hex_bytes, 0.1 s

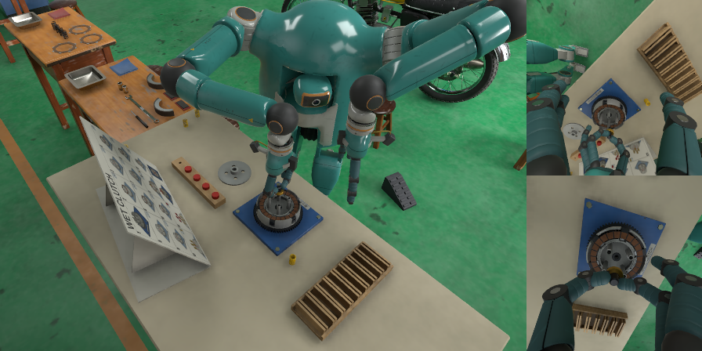R 47 723 640, 0 100 1, 51 -1 86, 31, tips 0 -13 130, 12 59 148, -12 10 131. L 218 643 620, 2 100 0, -7 0 -100, 126, tips 0 76 145, 12 -74 146, -12 -74 147. Base. Camera 848, 1 72 69, 100 -1 0

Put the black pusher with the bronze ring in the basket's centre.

800800800800800800DBA800800800800835804800800800800800800800800800000800800800800800800800800800800800800
